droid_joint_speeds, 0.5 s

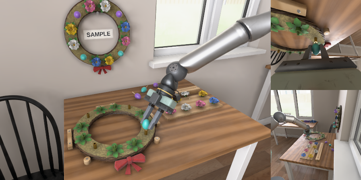R joints 14 45 30 87 25 34 -84, 675 188 67, 24 59 -77, -94 35 -3, 28. Torso joints 409. Base. Camera 483 645 454, 42 -79 -45, -88 -47 0

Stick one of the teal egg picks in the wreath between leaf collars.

[0.00, 0.00, 0.00, 0.00, 0.00, 0.00, 0.00, 0.63, 0.000, 0.000, 0.000, 0.000]
